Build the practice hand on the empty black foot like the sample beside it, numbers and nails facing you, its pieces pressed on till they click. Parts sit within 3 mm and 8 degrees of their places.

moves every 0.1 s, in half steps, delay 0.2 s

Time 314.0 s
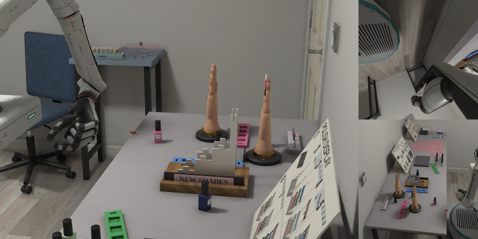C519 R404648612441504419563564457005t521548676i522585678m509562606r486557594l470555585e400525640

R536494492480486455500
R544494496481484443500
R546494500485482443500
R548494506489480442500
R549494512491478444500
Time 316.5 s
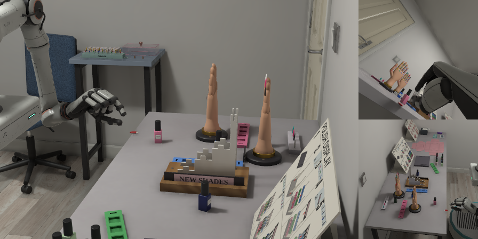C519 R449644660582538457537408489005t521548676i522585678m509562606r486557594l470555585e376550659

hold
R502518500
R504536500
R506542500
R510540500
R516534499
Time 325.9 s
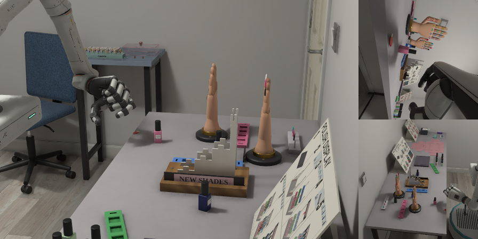C519 R444634621489528405597483483026t523530661i524592657m509562606r486557593l470556585e395524642

R467510480499516558500t501508499
R467510484501514558500t501506500i500499500
R469510487505512558500
R472510491507512558500
R474508495511510558500t500501499i500496499m500500499l500500499
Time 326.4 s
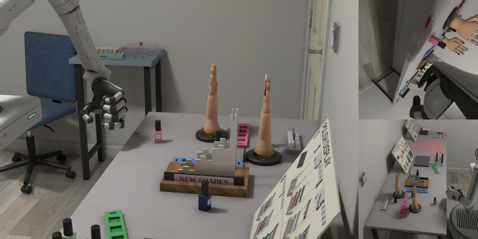C519 R433636616464510407589534469014t524542655i524591657m509562606r486557593l470556585e400524639

R474508499515508557500t500499500i500499500m499500500l500499500
R478508503521506557500t500500499i500498499l500500499
R482508503521504553500t500501500i500501500l500500501
R488504503516502533500i500501500
hold
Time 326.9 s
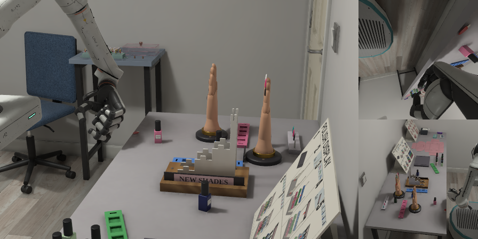C519 R426638616456497410555578471012t524542654i525589656m508562605r486557593l470555584e406524635

R498496498502502500500
Rl501500500
R498500498502500502500
R494502502511500519500
R490506508522500541500
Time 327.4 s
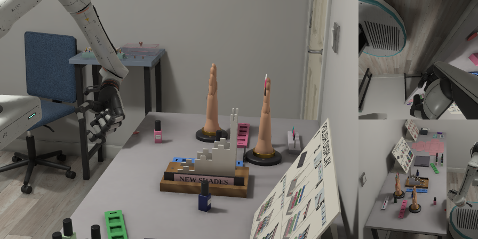C519 R425638616455497411546585474011t524544654i525590656m508562606r486557593l470556585e406523634

R493506512530498549500
R495506514534496550500
R497504516538494548500
R499504518542494544500
R503500522546492542500
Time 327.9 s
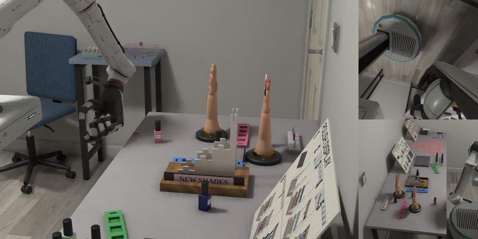C519 R424640620459502409505600500011t524544655i525590656m508562606r486557593l470556585e410523630

R509500524548490538500
R513500525550490534500
R515500527551488530500
R520498531553486527500
R524498535555486523500
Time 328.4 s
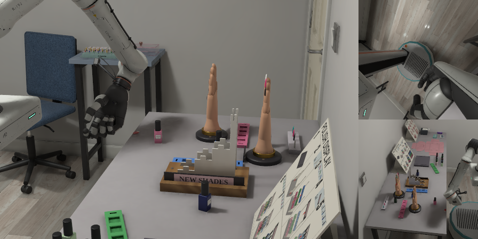C519 R426642626463525410472589536011t524544655i525590656m508562606r486557593l470556585e414519624

R530498535555486517500
R534498536557484513500
R538498540558484507500
R544498544560482503500
R550500544558482499500
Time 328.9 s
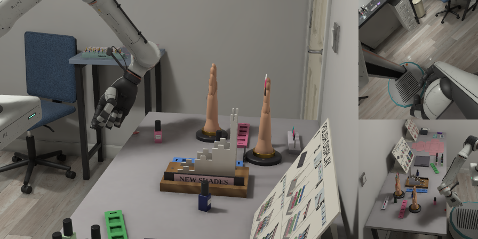C519 R434645638469561427450554567011t524544655i525590656m508562606r486557593l470556585e417516617

R558502545560480493500
R564502545560480489500
R566504545555482485500
R572508543553484479500
R572512539549484476500
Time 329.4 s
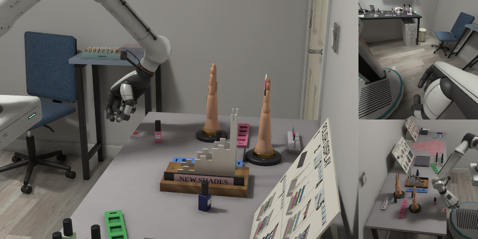C519 R452647654484594469436514576011t524544655i525590656m508562606r486557593l470556585e420516611

R559514529539486478500
R545516520527492483500
R525512511516496489500
R508506502
hold
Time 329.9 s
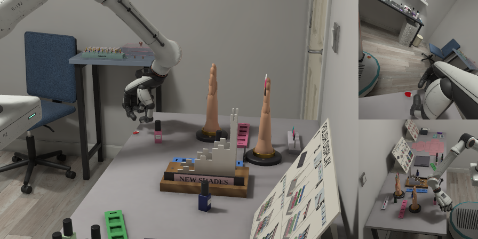C519 R467652663501600498430502571011t524544655i525590656m508562606r486557593l470556585e424518608

hold
hold
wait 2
R496498500
hold
hold
